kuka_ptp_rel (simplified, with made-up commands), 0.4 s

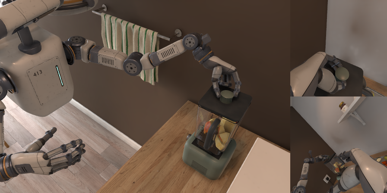R joints 22 28 18 112 -80 71 -140, 431 -146 1312, -7 100 -6, 98 8 20, 96, tips 15 -12 123, 21 106 124, 4 106 125, -13 107 122, -28 104 102. L joints 79 20 8 46 17 -73 39, 695 329 1301, 49 -53 -69, -74 -68 -1, 36, tips 15 -21 125, 24 -74 126, 6 -72 126, -10 -41 65, -21 -39 58. Torso joints 714. Camera 852 -304 1814, -47 57 -67, 77 64 0

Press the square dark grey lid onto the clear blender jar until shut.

R: PTP_REL {A1 0.11, A2 -0.02, A3 -0.15, A4 -0.14, A5 -0.09, A6 -0.03, A7 -0.03}
L: PTP_REL {A1 -3.10, A2 -0.17, A3 0.71, A4 1.71, A5 0.50, A6 1.13, A7 -0.27}
L: GRIP(21.0)
